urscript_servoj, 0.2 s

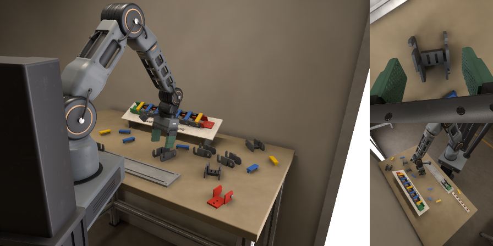R joints 29 33 112 3 47 7, 399 -179 71, -17 13 -98, 62 78 0, 75. Torso joints 566. Base. Camera -558 -397 489, 94 13 -33, 15 -99 3
servoj([0.5020, 0.5814, 1.9569, 0.0506, 0.8157, 0.1286])
rq_move(51)
set_torso([0.566])
set_base([0.000, 0.000, 0.0000])

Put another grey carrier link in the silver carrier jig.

servoj([0.5085, 0.6097, 1.9475, 0.0497, 0.7926, 0.1388])
set_base([0.000, 0.000, 0.0002])
